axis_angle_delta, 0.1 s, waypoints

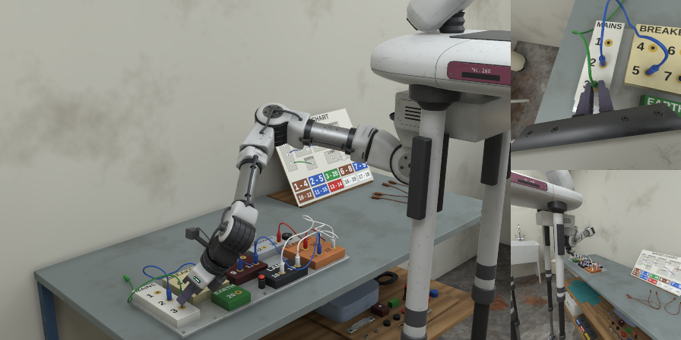R 516 495 65, 57 26 -78, 42 -91 0, 10. Base. Camera -550 1242 772, 70 -64 -30, -68 -73 -2

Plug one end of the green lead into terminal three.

position: 0.1 0.1 -1.0; rotation: 0.06 0.98 0.19 0.2; gripper: 0.0
base: 0.0 0.0 0.0
